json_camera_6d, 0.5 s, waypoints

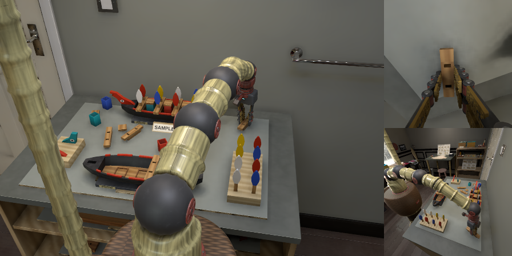R 249 -34 1610, 10 72 68, -83 -31 45, 25. Base. Camera 966, -1 -81 -59
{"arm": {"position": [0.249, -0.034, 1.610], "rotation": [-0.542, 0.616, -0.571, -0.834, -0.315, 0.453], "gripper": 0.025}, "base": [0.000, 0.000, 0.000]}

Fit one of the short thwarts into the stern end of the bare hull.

{"arm": {"position": [0.247, -0.082, 1.572], "rotation": [-0.539, 0.617, -0.574, -0.837, -0.312, 0.450], "gripper": 0.015}, "base": [0.000, 0.000, 0.000]}
